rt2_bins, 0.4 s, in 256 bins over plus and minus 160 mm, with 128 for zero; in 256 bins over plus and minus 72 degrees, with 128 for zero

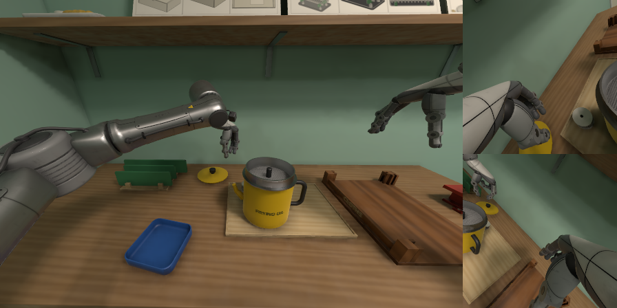R 409 -537 292, 0 0 -100, 100 0 0, 104, tips 9 -10 133, 25 112 135, 7 113 135, -11 113 131. L 675 -150 172, 1 0 -100, -73 68 -1, 27, tips 15 -29 134, 26 -72 136, 7 -73 136, -11 -43 72. Base. Head -14 24. Camera 144 -25 410, 89 -22 -41, -24 -97 0

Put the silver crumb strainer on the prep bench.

0 128 128 128 128 128 128 0 128 128 128 128 128 128 128 128 128 128 128 128 69 100 158 129 128 113 186 128 128 128 128 128 128 128 128 128 128 128 128 128 128 128 128 128
